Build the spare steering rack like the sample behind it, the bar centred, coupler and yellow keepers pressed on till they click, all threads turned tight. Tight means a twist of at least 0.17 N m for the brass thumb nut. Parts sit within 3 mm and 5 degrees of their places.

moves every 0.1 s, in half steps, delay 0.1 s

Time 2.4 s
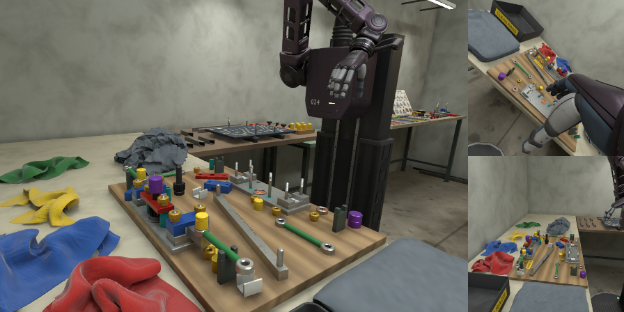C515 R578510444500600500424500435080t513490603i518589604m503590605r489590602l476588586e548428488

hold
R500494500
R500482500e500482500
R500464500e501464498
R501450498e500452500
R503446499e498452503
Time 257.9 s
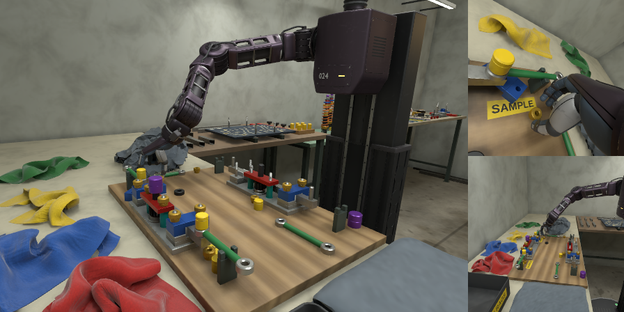C515 R446570443500600500401500516033t513516605i520562605m505562606r492533556l483533550e485487493

hold
hold
R502498501
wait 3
R501514498
R501528498
R504526498
hold
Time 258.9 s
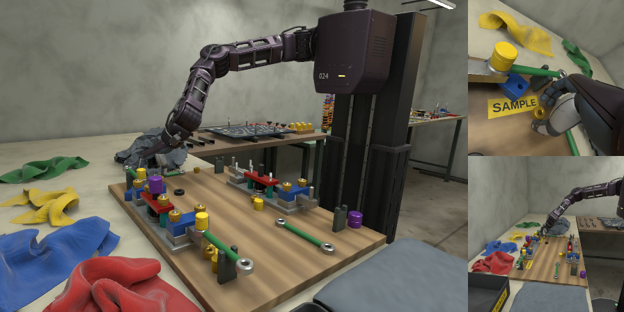C515 R446573443500600500401500516033t513516605i520562605m505562606r492533556l483533550e486489492

R503500499498500499500
hold
hold
hold
Rt500505500i500496500m500494500
hold
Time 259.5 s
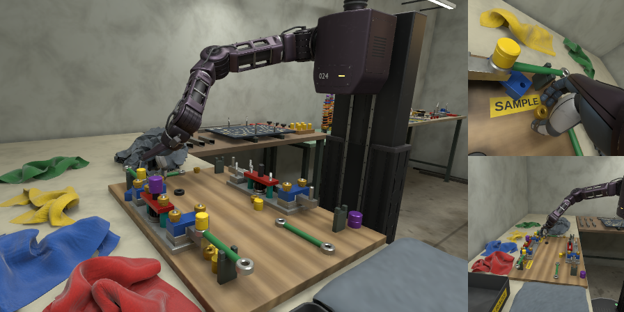C515 R446574443500600499401500516033t513516605i520562605m505562606r492533556l483533550e486490492

Rt500505500i500496501m500494500
Rt500505500i500496501m500494500
Ri500495500m500494500
Rt500504500i500493500m500494500
Rt499499500i500493500m500499500
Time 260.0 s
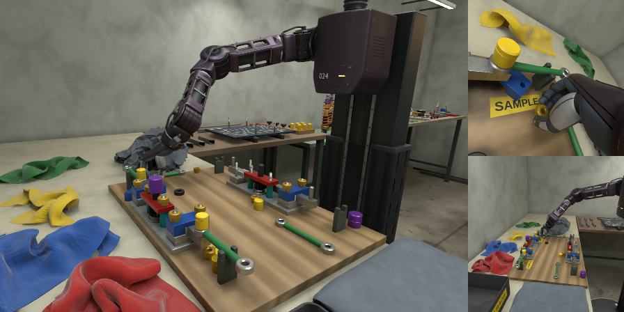C515 R446574443500600499401500516018t513523605i520555606m505553606r492533556l483533550e486490492

Ri500494500m500500499
Rt500502500m500498499
Rt501510498i499497499m500495498r500500499
Rt502515496i499496498m500493498r500500497l500500498
hold
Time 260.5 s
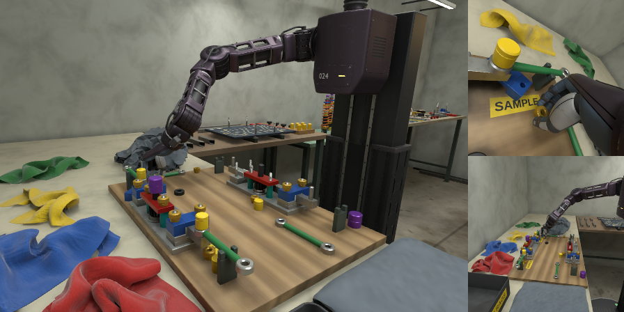C515 R446574443500600499401500516015t513523605i520550606m505551605r492533555l483533550e486490492

R506486499502496501500i499494498m500493498
R510462499502492501500i498493498m500492497r500500498l501500498
R529448494500472500500r500500498
R556448485498444499500t500513496r500500498l501500498
R578460480500422500500t500514496i499492497r500500498l500500498
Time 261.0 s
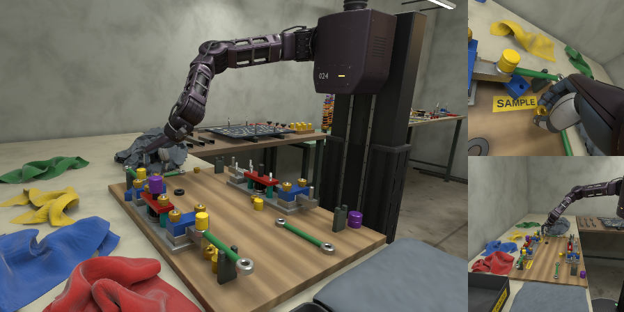C515 R449567442500600500400500503014t514524604i520550606m505551606r492533551l483533547e484486496

R589468477500412500500t500516496m500491496r500500498
R593474475500408500500t501517495r500500498l500500498
R592476476501408498500l500501499e497482543
R592476476501406498500r499501499l500501499e499484537
R590476475500406500500e499480521
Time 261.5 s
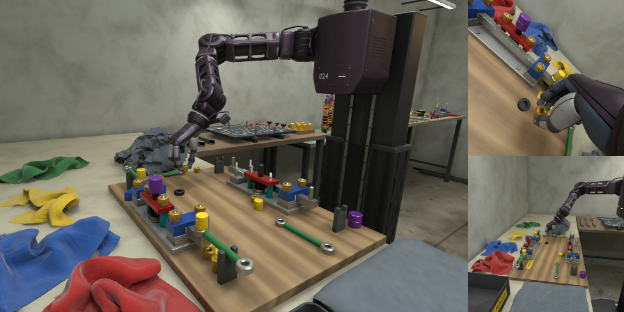C515 R471560437500600500425500434014t513524605i521550605m506551606r492533549l482533544e482479507

R591476474500406500500e499478509
R593478475501406498500e499474494
R593478475501406498500m499490495r500501499l500501499
R593476475499406497500e502452454
R582478477499418497500e507440439
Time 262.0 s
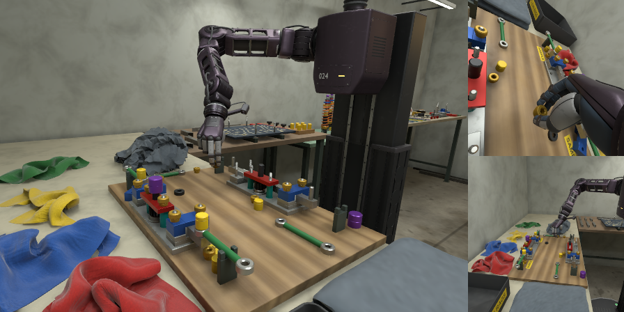C515 R493554431500600501495501400014t513524605i521550605m506550606r492534548l482534543e482472508

R563484482498438499500e514432427
R543486484499454502500e511456448
R536490487499462502500e501508487
R542490488500460500500e493546512
R557486488501444498500e493560512
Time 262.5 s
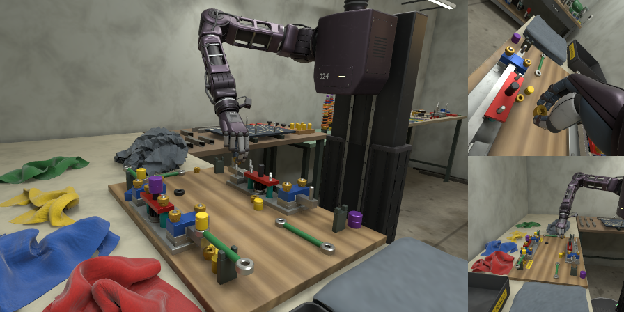C515 R506551427499600500541501409014t513524605i521550605m506550606r492535548l482535543e484463496

R573480481500424500500e500558481
R585484477500414500500
R585494477500416500500
R562516484500438500500
R534532490498466499500
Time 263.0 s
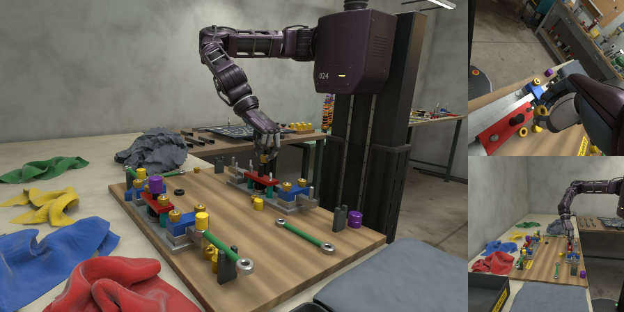C515 R524549422499600501589501454014t513524605i521550605m506550606r492535548l482535543e485478487

R513530498
R504516500t502517495r500501499
hold
hold
hold
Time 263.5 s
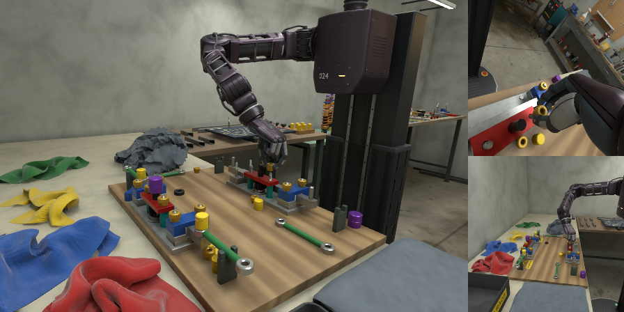C515 R526553422500600500591500459014t514523605i521550605m506550605r492535547l482535543e486482486

R503502495499498502500
R504506493
R504508493499500502500
R502508497
R503508499
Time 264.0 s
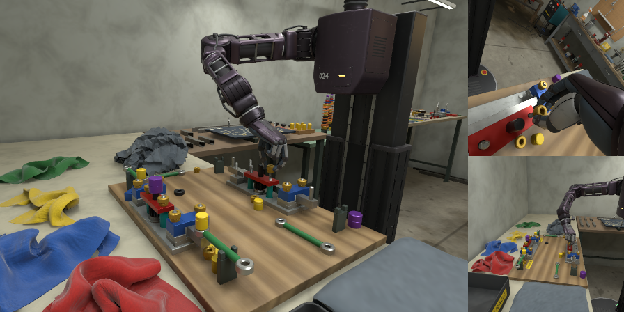C515 R526554421499600499591501459014t514523605i521550605m506550605r492535547l482535543e486482485

R504506500e501498494
R504506500
R503504499
hold
hold
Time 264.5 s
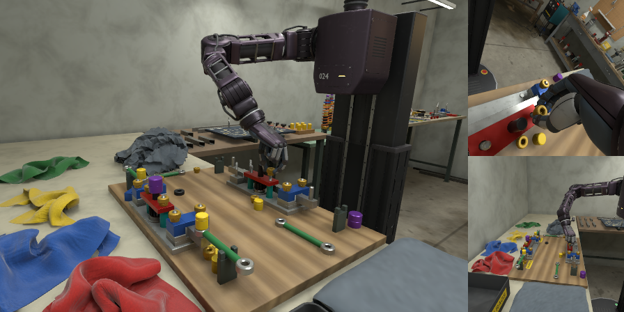C515 R526556421499600499591501459014t514523605i521550605m506550605r492535547l482535543e487482484

hold
R503506499
R503514499
R503516499
R501512498500506500500
R501506498499536502500
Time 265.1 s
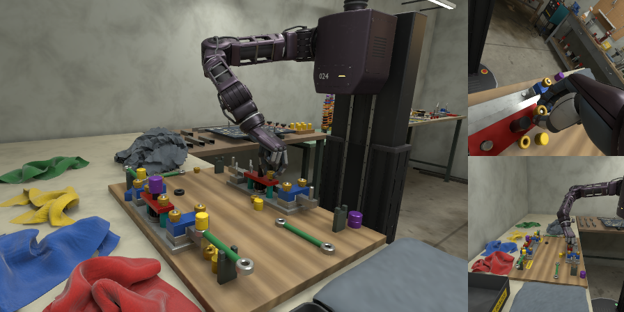C515 R526559421499600500591500458014t515523605i521550605m506550605r492535547l482535543e487484484

R500504496499566502500e493448503
R502502497500564500500
R501502498498542499500
R499502497500530500500t500517494i498494498r500501500
R499502497500526500500e515452464
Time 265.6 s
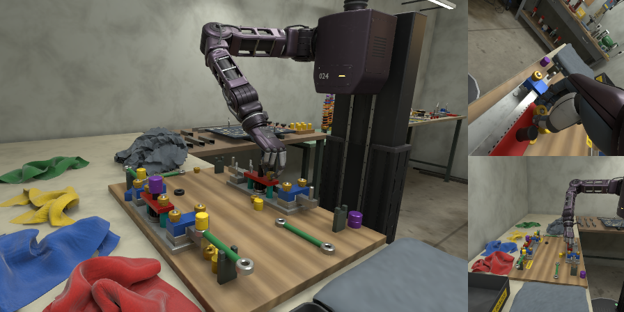C515 R526559421499600499568500427014t515523605i521549605m506549605r492535547l482535543e486474483

R506502499501524498500e506482487
R504502500501524498500
R503502499500524500500
R501502498499534502500
R503502499499558502500
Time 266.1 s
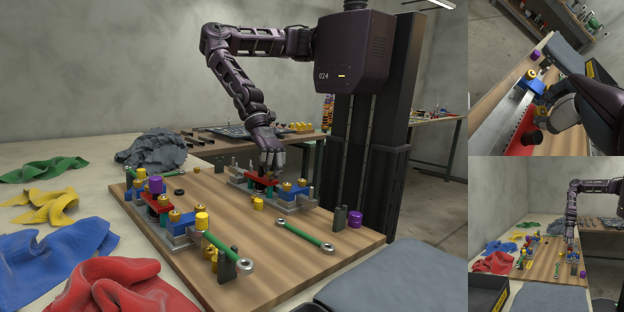C515 R526559421499600500552500414014t514522604i520549605m506549605r492536547l482535543e486474485

R500502500500584500500
R497502498497598501500t502518495i499496499m499492497e517608541
R498502499497600501500
R498500499499598502500
R499502497500592500500e530558467
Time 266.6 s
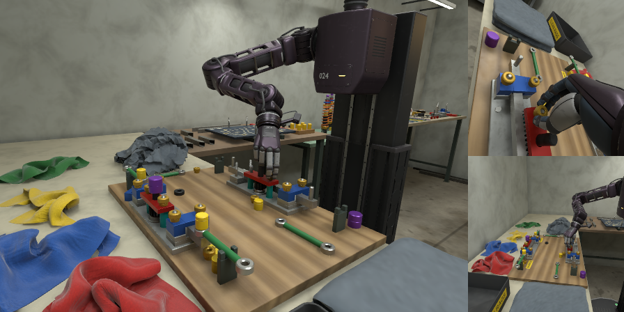C515 R526559421499600500484500401014t513523604i520550606m506550605r492536547l482535543e488498496

R504502498500580500500e511482425
R507502497500570500500e502392374
R504502498500566500500e523340340
R500502500502578501500m499489495e558340336
R497500501501580503500e575384366
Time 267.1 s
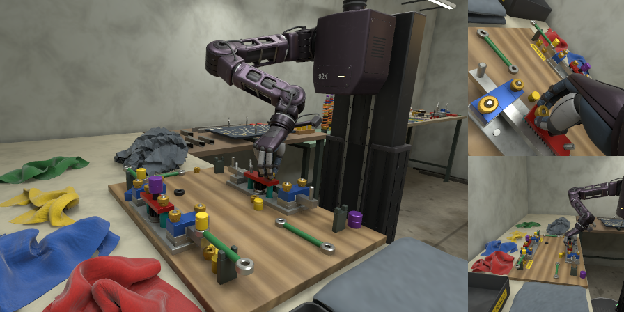C515 R526559421500600500428500430014t511523604i520549605m505551606r492536547l482535543e492488474

R497500501500556504500e559436419
R499500502501524503500
hold
hold
R501502498500496500500t502515496m500492496
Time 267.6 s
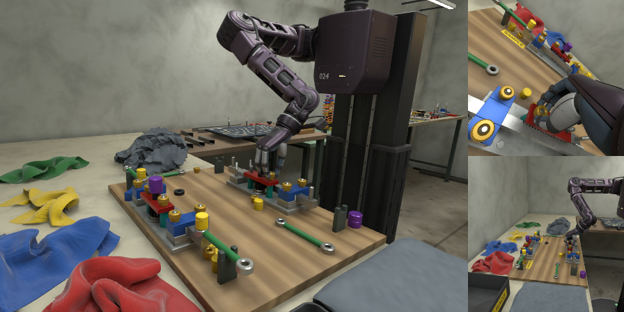C515 R525559421499600501410499456014t513523604i520550606m505549605r492536547l482535543e502472457

R501502498500484500500t501507498i500498499m500496498
R503500499502448497500t499500500i500501500m500501500
R504500498503412495500t499498500i500503500m500503500e452496562
R506498499506390494500t499496500i500505500m500505500e434514596
R503498499505384496500t499495500i500508500m500508500r500500501l500499502e434522607
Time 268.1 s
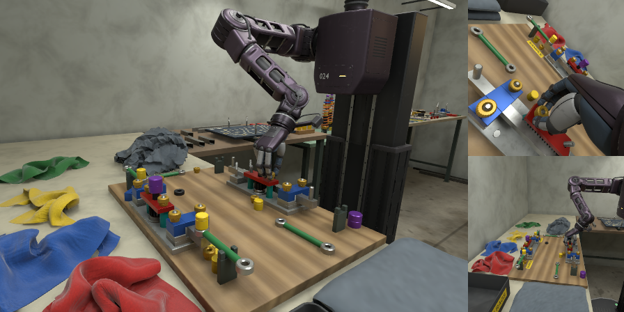C515 R526559421501600502435502424018t513521605i520552606m505552605r492536547l482535543e498470462

R502498501504382498500r500498505l500498505e449516598
R502500501506382499500t500501500i499503500m500503500r500499504l500499503e468498567
R506502499506382499500r500497504
R506498494504386500500t500503500m501499500r500498503l500500501
R502498497504410500500
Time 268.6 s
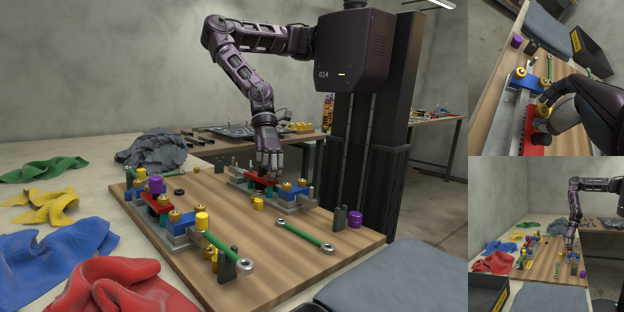C515 R526559421497600507529507404026t513519605i520558606m505558605r492534552l482533546e488470479

R501496498503448502500r500500502
R500496500502480501500r500501502l501500503
R502498501
Rl500500501
R503500499500500500500l500500501
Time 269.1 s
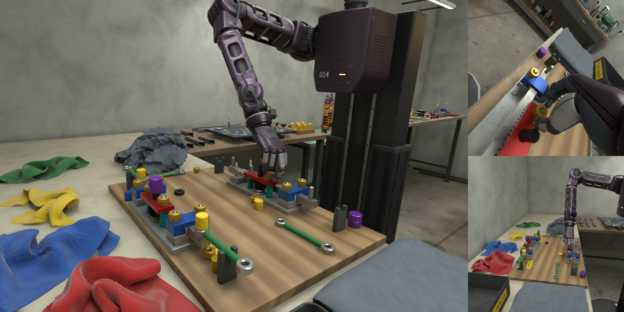C515 R526559421494600507558509419025t513520605i520558606m506558605r492534555l482533550e495458468

hold
R503500499
hold
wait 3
R503500499e496508507
hold
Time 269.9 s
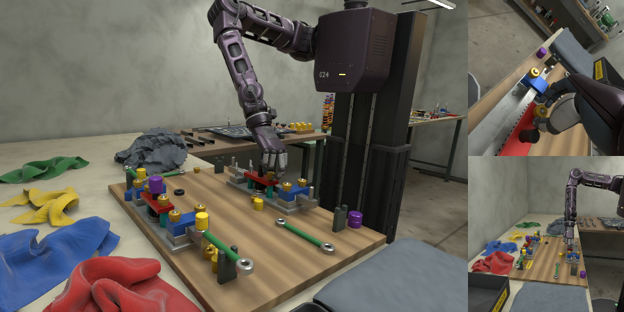C515 R526559421494600507558509419025t513521605i520558606m506558605r492534555l482533550e495459468

hold
R502500501
hold
hold
hold
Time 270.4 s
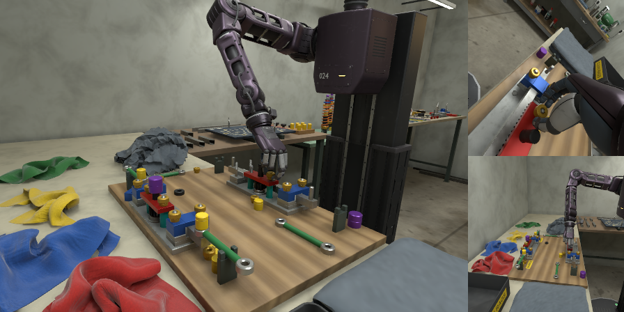C515 R526559421494600507558509419025t513521605i520558606m506558605r492534555l482533550e494459469

hold
Re495506509
Re486518519
Re478530531
R503498499e470548545
Re466568559
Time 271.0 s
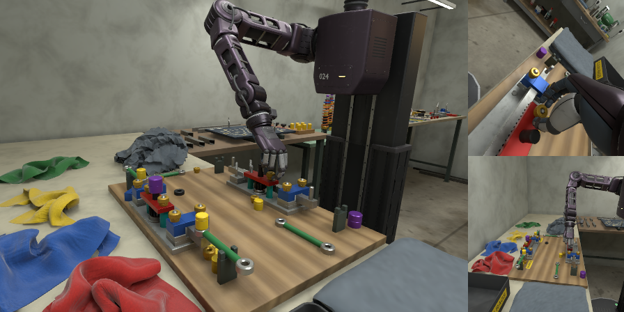C515 R526559421494600507558509419025t513521605i520558606m506558605r492534555l482533550e492462472

hold
hold
hold
R501500498500500500500
hold
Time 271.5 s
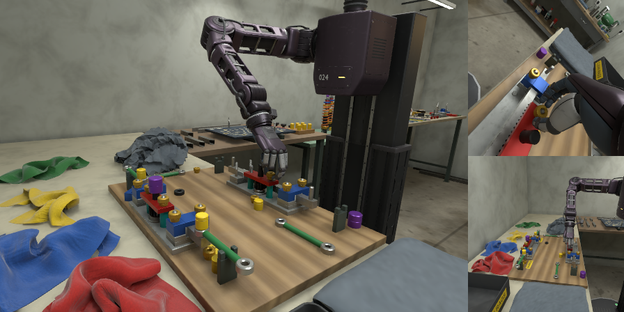C515 R526559421494600507558509419025t513521605i520558606m506558605r492534555l482533550e488471480

hold
hold
hold
R503498499502490501500e500504500
R503498499502478501500
R503500499502472501500
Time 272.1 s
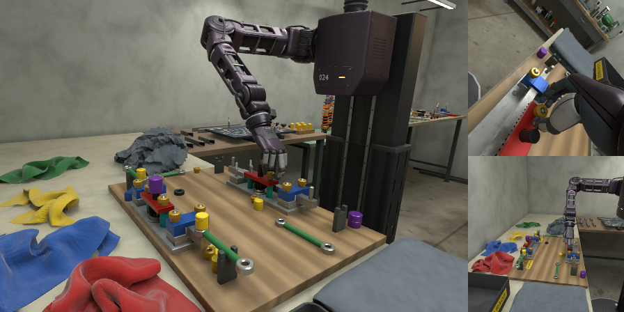C515 R526559421494600507560510420025t513521605i520558606m506558605r492534555l482533550e488471480

R504500498500472500500
R504498500503472499500
R503498499502466501500
R504500500502438504500
R504500500501406506500
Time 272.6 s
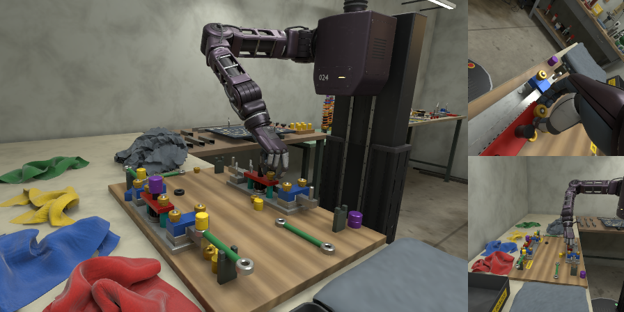C515 R526559421492599507577511437025t513521605i520558606m506558605r492534555l482533550e487476481

R504500500501388506500e522538457
R504500500501382506500
R503500502501382506500e533508438
R502498504499384506500e535492435
R502498504497382505500e537480436
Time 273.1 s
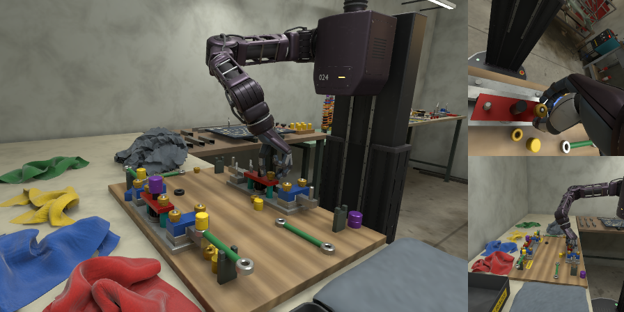C515 R526559421485599497597515520025t513521605i520558606m506558605r492534555l482533550e492484471

R502500504497382505500e538468441
R501500503495384504500e536460449
R499500502495390504500
R499500502496428502500
R500498500499468502500
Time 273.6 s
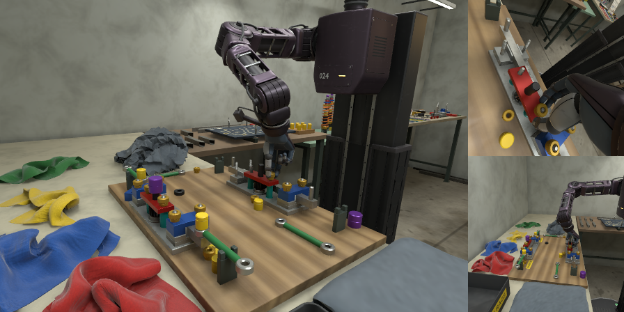C515 R526559421493598482536520591025t513521605i520558606m506558605r492534555l482533550e501477458

hold
hold
R502500501500504500500t500505500i500494500m500495500
R502500501500506500500
R502500501500512500500t500505500i500494500m500495500
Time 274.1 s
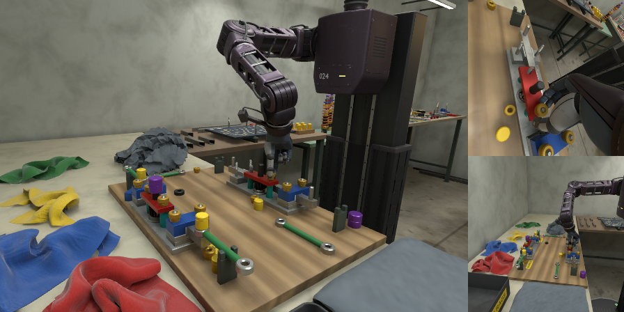C515 R526559421495598480523520595023t513521605i520557606m506557605r492534555l482533550e502477457

R503500499500524500500t500501500i500498500m500499500
R504500498499560502500t500506498i500496498m499497498l500500499e486500515
R504500498497596501500t501512496i499493497m499494497r500500498l500500498
R504498498498616499500t502513496i499492497e470502538
R502498497499622497500t502511497i499494498r500500497l501500498e464510555
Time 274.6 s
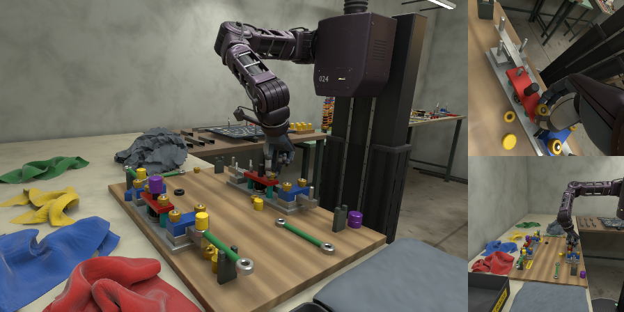C515 R526559421487598483557521579016t512525604i520553605m505553605r492534555l482533549e499478460

R501498498500624500500t502509498m500496499l501501498
R501498498500624500500t502509497i498493498m500495498r500500498
R501498498500624500500t502510497r500500498l500500498e474476543
R501498498500620500500t502512497i498492498m500494498r500500498l500500498
R501498498500602500500t502513496i498491498m500493498r500500498
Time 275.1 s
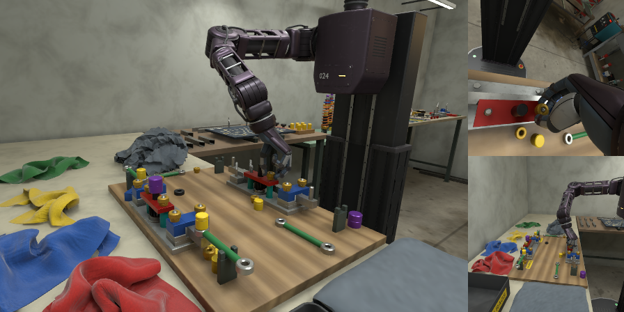C515 R526559421479598502597521491015t512526604i520554605m505553605r492534551l483534546e491478472

R500498500498582499500r500500498l500500498e502444501
R500498500500570500500i499491497r500501498
R500500500500566500500t503513496l500501498e520440475
R502500501502564501500e505476496
R503498502500562500500e480530532
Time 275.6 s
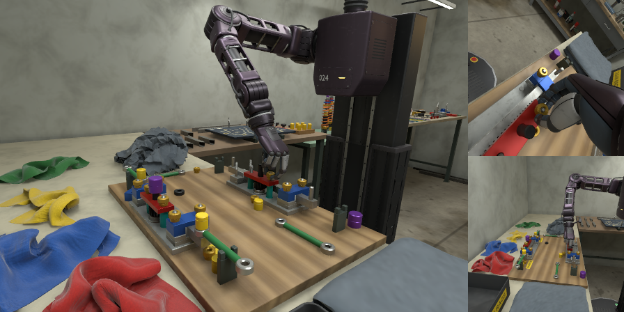C515 R525559421486598515567520428015t512526604i520553605m505553605r492534548l482534544e492464471

R502498501500562500500r499501499e470560549
R501498503500572500500
R501500503502594501500
R501500503502614501500
R501498503499622502500e506568501
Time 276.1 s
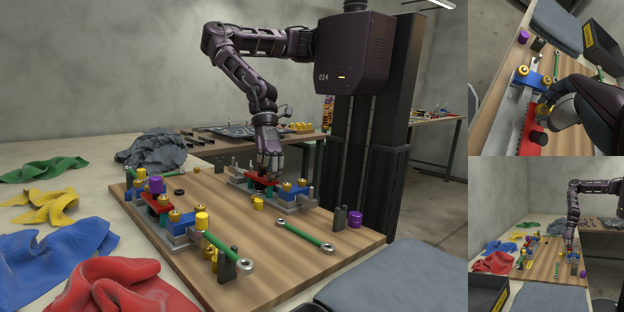C515 R526559422497598520514520403015t512526604i521553605m505554605r491535547l482535543e487476480

R501498503499624502500e517542473
R502500504502624501500e526496438
R503500502503624499500e537456413
R503500502502626501500e550432399
R504498505502626501500
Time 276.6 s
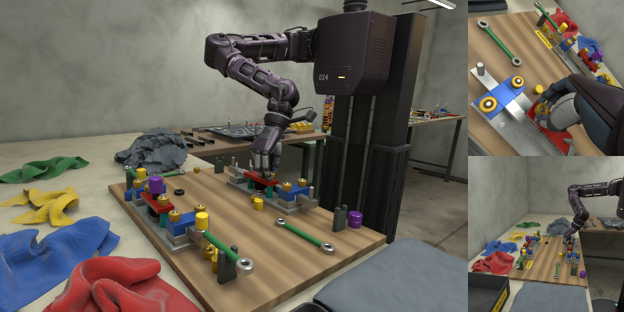C515 R526559422517598512424521439015t513526604i521553605m505553605r491535547l482535543e492481472

R502498504502624501500
R502498504502608501500
R503498502503564502500
hold
hold
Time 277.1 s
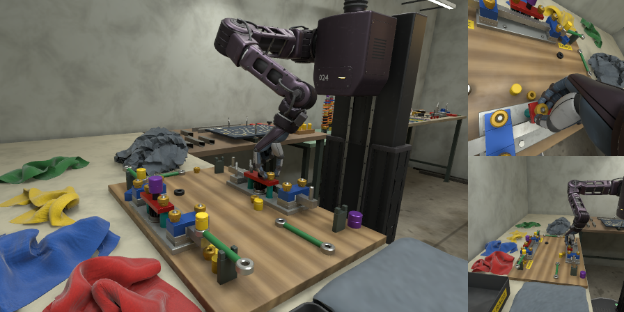C515 R526559422519598495405520522014t513526604i521553605m505553605r491535547l482535543e500475458

hold
R504498500500496500500t502508498i498494499m500496499
R503498499500484500500t500501500i500499500m500499500e513468487
R501498498500446500500t500498500i500501500m500502500
R499498497500406500500t500496500i500503500m500504500
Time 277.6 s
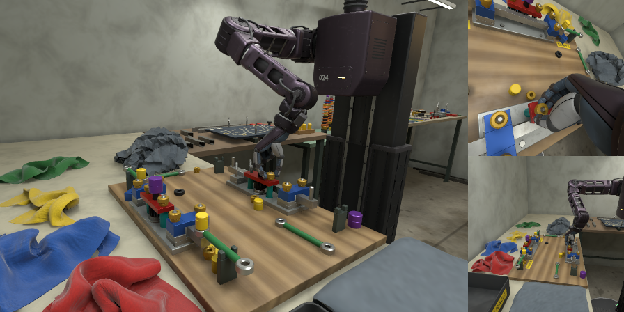C515 R526559422520598496404520520016t513525604i520554606m505553606r491535547l482535543e501473457

R500500496501382498500i500504500m500504500e468496541
R502500497501376498500e451522564
R504500498500376500500r500499502l500499502e444544580
R504498498500374500500t500499500r500499503l500499504
R504500498500376500500e468504556
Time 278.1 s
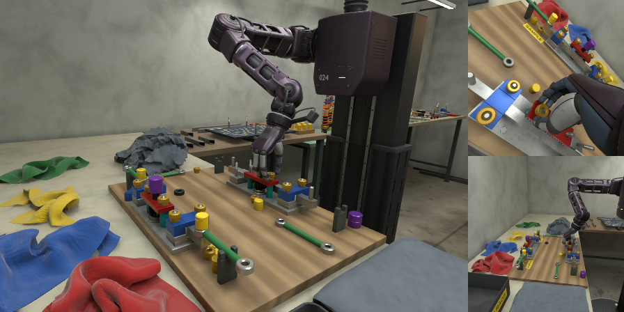C515 R526559421516598514427521435024t513522604i521558606m505558606r491535548l482534543e494473468

R506498499500376500500i499500499r500499505
R507500500498376499500l500500501e497466512
R507500500500380500500r500500504l500500501
R506498499500410500500r500500502l500500501
R502494497500442500500l500500501
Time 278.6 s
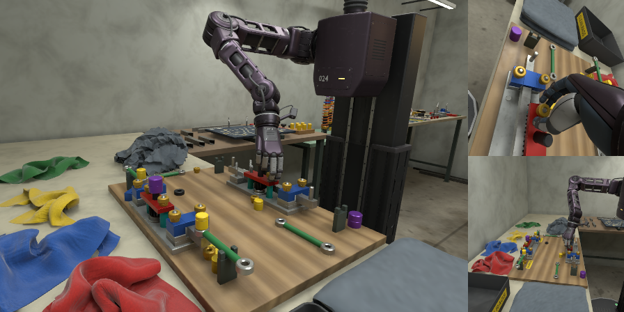C515 R526560422495598521521521404024t513521604i520558605m505558606r492534554l482534547e491467473

R503498499500462500500r500500501l500500501
R502500501500466500500l500500501e529468464
R502500501500466500500l501499502e514486481
R503500499500466500500
R504502500500464500500
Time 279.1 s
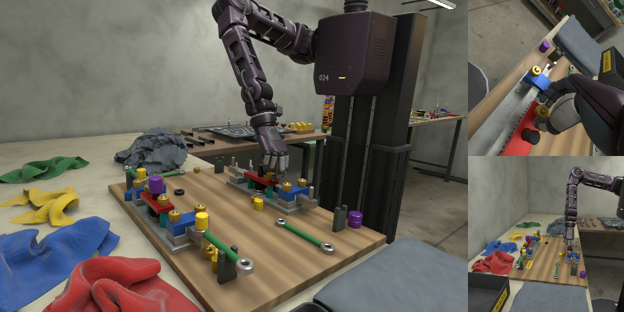C515 R526559421488598517556521420024t513521604i520558605m505558606r492534556l482533549e498456464

R506500501500444500500e448588562
R505498503500420500500e452610562
R501498506500402500500
R501500506500388500500
R503500502499378502500e518536467
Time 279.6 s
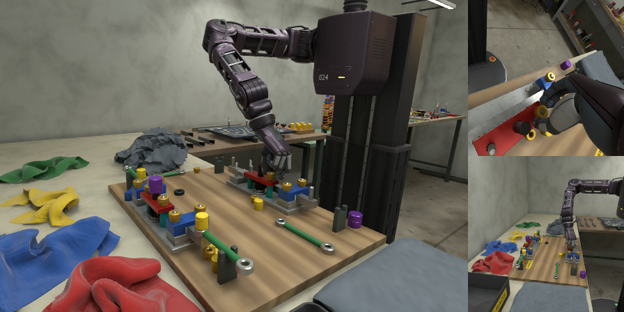C515 R526559422481598509589521459025t513521604i520558605m505558606r492534556l482533550e490475475

R503500502500376500500
R502498504500376500500e529510452
R500500504502376501500e533494450
R500500504499374502500e535484446
R499500502499374502500e537470448
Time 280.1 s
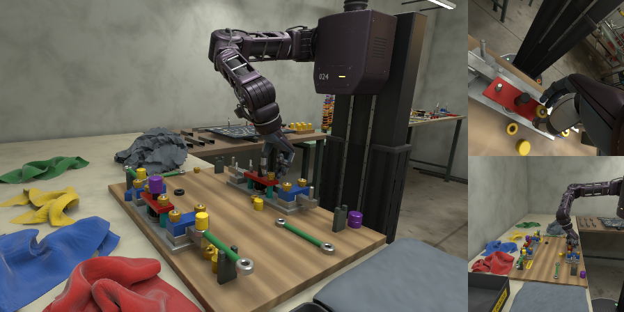C515 R526559422485598486574521564025t513520604i520558605m505558606r492534556l482533550e497480463

R499498502501392503500
R500498500502436501500
hold
hold
hold
